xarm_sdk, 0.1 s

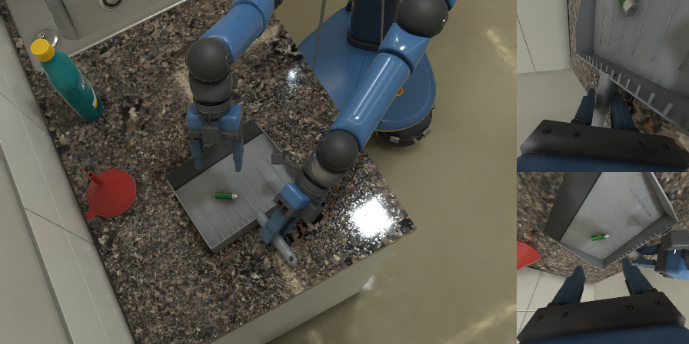R 771 -178 140, 49 10 -86, -21 98 0, 68. L 862 -46 45, 73 -40 -55, -40 41 -82, 30. Camera 1072 89 1090, -30 -18 -94, -30 95 -9
right.set_servo_cartesian([770.9, -178.2, 140.0, -179.9, 30.3, -167.9])
right.set_gripper_position(613)
left.set_servo_cartesian([861.6, -46.2, 45.0, -123.7, 8.1, -123.8])
left.set_gripper_position(269)

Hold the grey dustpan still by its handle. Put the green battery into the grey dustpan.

right.set_servo_cartesian([770.5, -178.4, 141.3, -180.0, 30.2, -167.8])
left.set_servo_cartesian([861.6, -45.8, 44.5, -124.3, 8.1, -123.9])
left.set_gripper_position(0)
